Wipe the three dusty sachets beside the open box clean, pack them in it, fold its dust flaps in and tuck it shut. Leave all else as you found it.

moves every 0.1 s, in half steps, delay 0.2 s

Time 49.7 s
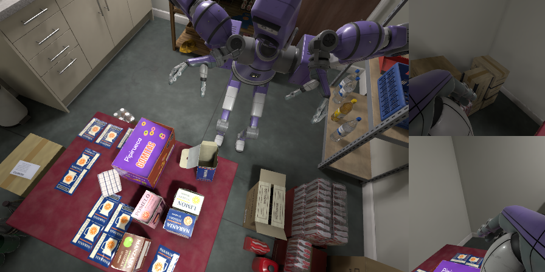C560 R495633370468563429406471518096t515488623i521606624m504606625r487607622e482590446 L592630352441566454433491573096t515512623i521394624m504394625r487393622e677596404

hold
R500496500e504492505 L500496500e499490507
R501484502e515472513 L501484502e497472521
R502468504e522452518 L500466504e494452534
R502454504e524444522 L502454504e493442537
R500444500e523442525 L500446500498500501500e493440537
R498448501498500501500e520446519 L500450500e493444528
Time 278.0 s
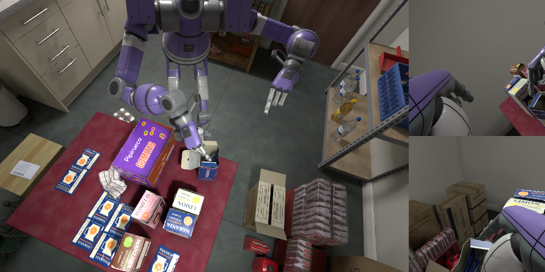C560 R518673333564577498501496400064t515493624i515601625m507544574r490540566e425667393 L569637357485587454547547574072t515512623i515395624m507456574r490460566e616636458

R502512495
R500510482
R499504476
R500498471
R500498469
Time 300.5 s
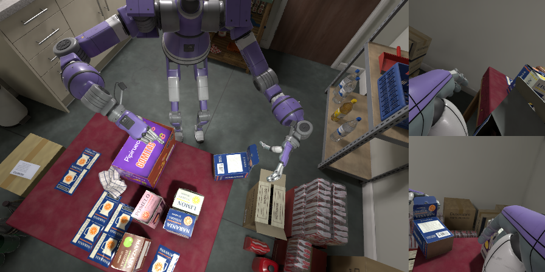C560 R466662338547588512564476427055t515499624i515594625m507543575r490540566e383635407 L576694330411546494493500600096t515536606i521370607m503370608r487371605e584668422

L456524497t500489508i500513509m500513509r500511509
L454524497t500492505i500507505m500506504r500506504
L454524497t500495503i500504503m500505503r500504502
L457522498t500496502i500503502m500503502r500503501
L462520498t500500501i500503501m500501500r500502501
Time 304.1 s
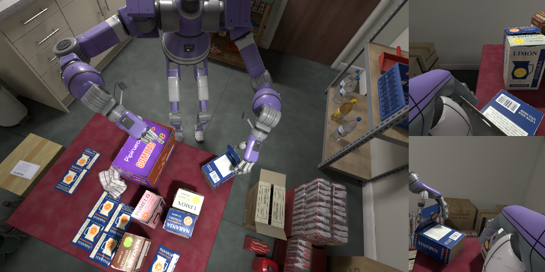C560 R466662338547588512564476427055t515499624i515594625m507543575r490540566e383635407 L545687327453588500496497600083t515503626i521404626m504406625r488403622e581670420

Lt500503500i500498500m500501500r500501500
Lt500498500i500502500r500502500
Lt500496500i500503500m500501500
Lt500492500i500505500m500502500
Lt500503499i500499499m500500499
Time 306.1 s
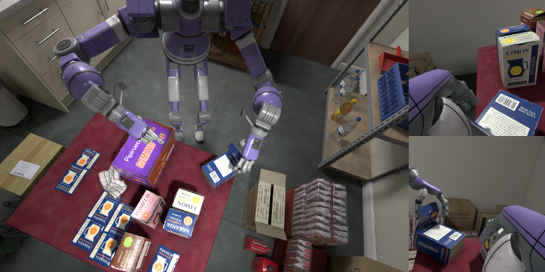C560 R466662338547588512564476427055t515499624i515594625m507543575r490540566e383635407 L546684327464593500507502600087t515504624i521402625m504402625r488402622e582668419

L498484510489524472500t500500501i500501501m500501501r500499501
L496488511489526472500
L493490512489526472500m500499500
L491492513490524474500
L489494514490524474500
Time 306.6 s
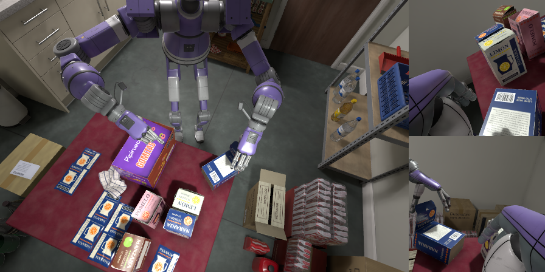C560 R466662338547588512564476427055t515499624i515594625m507543575r490540566e383635407 L546680329489599495531508595096t515512623i521394624m504394625r488393622e585664418

L490496516490524474500
L488498517489524472500
L488500517489524472500
L486500518491526471500
L487500519491526473500
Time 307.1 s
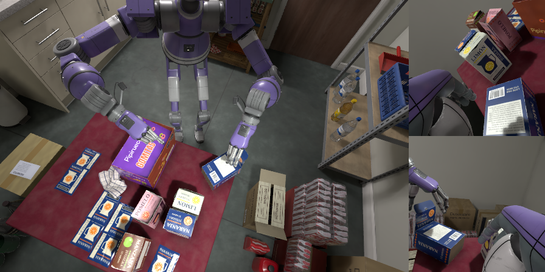C560 R466662338547588512564476427055t515499624i515594625m507543575r490540566e383635407 L545678333511598485553507585096t515513623i521394624m504394625r488393622e587662418

L487500519490524474500
L488502517490524474500
L488502517489524472500
L489502519489524472500
L489502519490524474500
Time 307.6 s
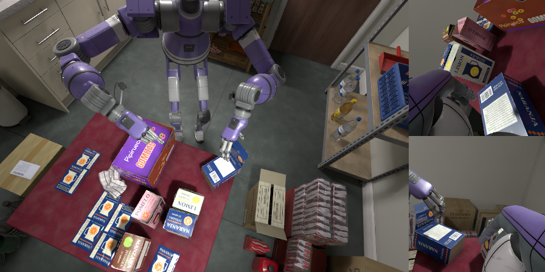C560 R466662338547588512564476427055t515499624i515594625m507543575r490540566e383635407 L542678337530591471571499570096t515513623i521394624m504394625r488393622e590661419

L489502519490526474500
L489500519489526472500
L491502518490522474500
L494502510495514485500
hold
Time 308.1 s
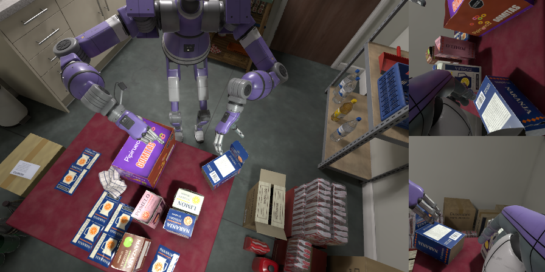C560 R466662338547588512564476427055t515499624i515594625m507543575r490540566e383635407 L540678341543577453584486553096t515513623i521394624m504394625r488393622e592659421

hold
L500500500500500500500
hold
Li501500500r500502500
Li502500500m501500500r500521501
Li502500500r500553486
Li502499500m502500500r502563456
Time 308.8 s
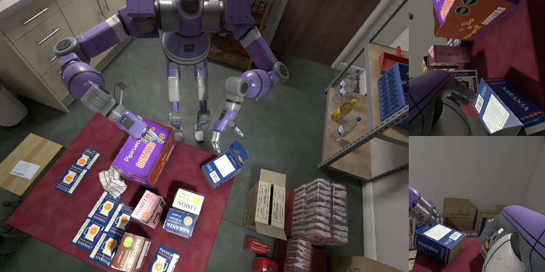C560 R466662338547588512564476427055t515499624i515594625m507543575r490540566e383635407 L539678343545573448586481548096t515513623i521394624m504394625r488394622e592659421

Lr502543446
Lr502514459
Lr501501486
Lr500500495
Lr500500498
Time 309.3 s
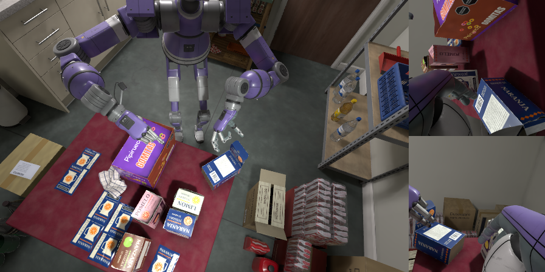C560 R466662338547588512564476427055t515499624i515594625m507543575r490540566e383635407 L539678343545573449586481548096t515513623i523394624m506394625r490460569e592659421

hold
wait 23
L508510494497498504500t500495501i500504501m500502500
L516522488496498506500t500488501i500510501m500507500
L522528485495498509500t500484501i500514501m500512500
L521528483495498509500t500486500i500512500m500512500
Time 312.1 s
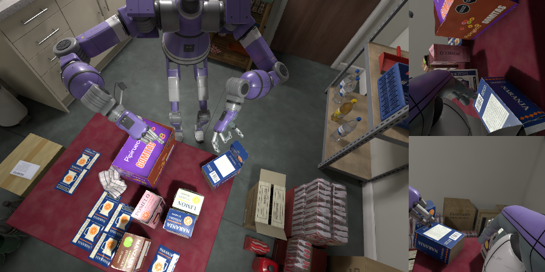C560 R466662338547588512564476427055t515499624i515594625m507543575r490540566e383635407 L540680342544573448586483549096t515510624i523396625m506395625r490460566e593659422

L519528484495498507500t500487500i500512500m500512500
L517528485495498507500t500487500i500512500m500512500
L512516492t500487500i500512500m500512500
Lt500495500i500511500m500512500
Lt500497500i500505500m500506500
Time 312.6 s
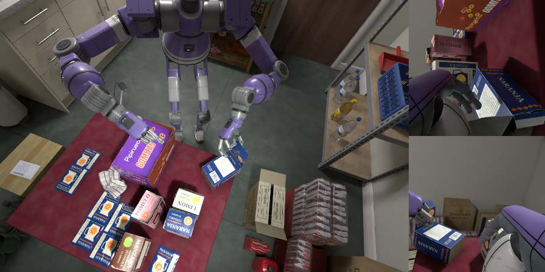C560 R466662338547588512564476427055t515499624i515594625m507543575r490540566e383635407 L545687338540574446586491551057t515488624i523417625m506414625r490460566e595662427

Lt500498500i500505500m500505500
Li500505500m500505500
Lt500497500
Lt500496500i500505500m500505500
Li500505500m500505500
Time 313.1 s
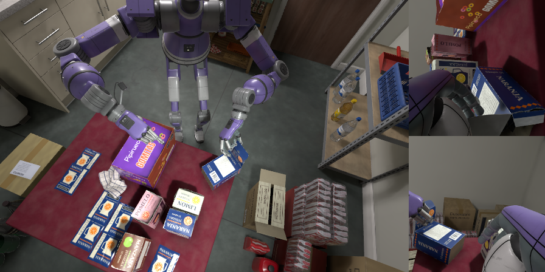C560 R466662338547588512564476427055t515499624i515594625m507543575r490540566e383635407 L545687338540574446586491551040t515482624i523428625m506425625r490460566e595662428

Lt500496500i500505500m500505500
Lt500496500i500505500m500505500
Lt500496500i500505500m500505500
Lt499496500i500505500m500505500
Lt499496500i500505500m500505500
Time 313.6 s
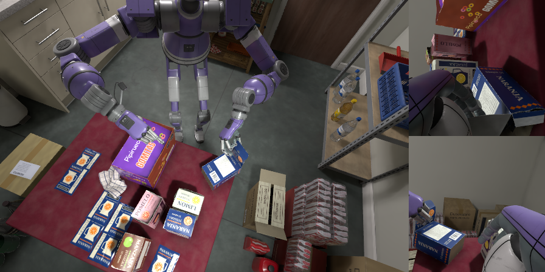C560 R466662338547588512564476427055t515499624i515594625m507543575r490540566e383635407 L545687338540574446586491551027t516476624i523435626m506433625r490460566e595662428

Lt500496500i500505500m500505500
Lt500495500i500506500m500505500
Lt500495500i500506500m500505500
Lt500495500i500506500m500505500
Lt500495500i500506500m500505500
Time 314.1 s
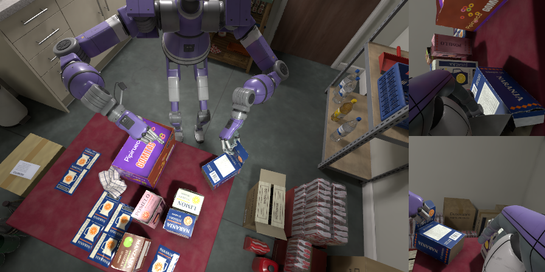C560 R466662338547588512564476427055t515499624i515594625m507543575r490540566e383635407 L545687338540574446586491551013t515470624i523443626m506441625r490460566e595662428

Lt500495500m500505500
Lt500495500m500505500
Lt500496499i499504498m500501499
Lt501489496i498509497m500504497r500500498
Lt502481492i497512495m500507495r500500497
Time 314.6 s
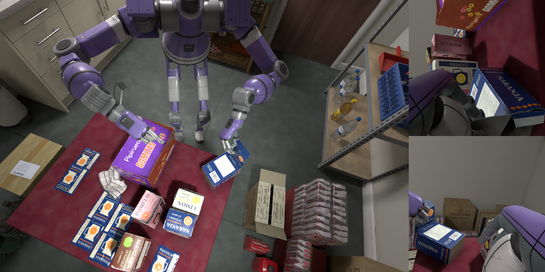C560 R466662338547588512564476427055t515499624i515594625m507543575r490540566e383635407 L545687338540574446586491551002t515465625i524448626m506448625r490460566e595662428

Lt503479491i496513494m499509495
Lt503479492r500500497
Lr500500497
Li498513495m500509495
Lr500500497
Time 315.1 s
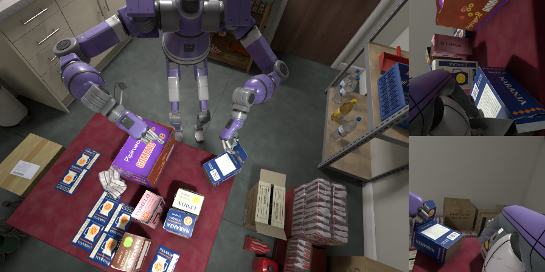C560 R466662338547588512564476427055t515499624i515594625m507543575r490540566e383635407 L545687338540574446586491551000t514462624i522450625m505448624r490460562e595662428

hold
Lr500499497
hold
hold
L499484498500506500500t504479491i494510495r500499498
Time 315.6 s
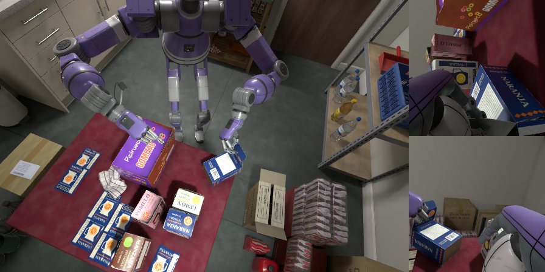C560 R466662338547588512564476427055t515499624i515594625m507543575r490540566e383635407 L545687338540574446586491551000t515463624i526452625m507448624r490459558e595662428

L496468495501512502500
L492462493499518503500
L489466492500522504500
L488468488499524507500
L485470487497524508500
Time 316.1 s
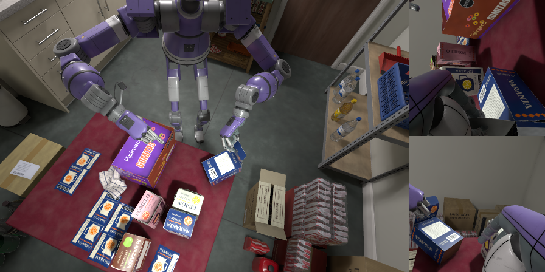C560 R466662338547588512564476427055t515499624i515594625m507543575r490540566e383635407 L544681336534574442590492542000t514462624i523450626m507448624r490458556e596659427

L483472488497524508500
L481470489499524507500
L480470492499522507500
L480470494499520507500
L477472498500518509500
